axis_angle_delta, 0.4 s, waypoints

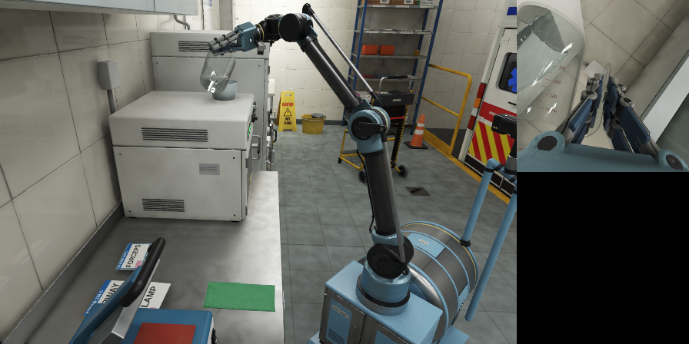R 557 -652 635, 92 -28 -28, 36 30 88, 9. Camera 1305 378 724, -62 -66 -42, -73 68 2

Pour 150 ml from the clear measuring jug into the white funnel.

position: -0.6 -0.5 0.5; rotation: 0.59 -0.81 0.00 3.1; gripper: 0.0
